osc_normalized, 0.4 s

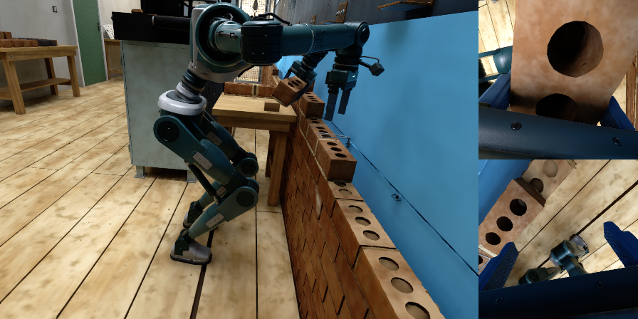R 402 -342 805, -1 0 -100, -54 -84 0, 110. L 329 131 786, -41 21 -89, 81 -36 -45, 85. Base. Camera 149 -1144 979, -2 92 -40, 100 5 7

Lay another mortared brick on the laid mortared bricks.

[0.000, 0.000, 0.000, 0.000, 0.000, 0.000, -1.00, 0.087, -0.407, 0.085, -0.025, -0.063, 0.243, -0.28, 0.000, 0.000, 0.000]
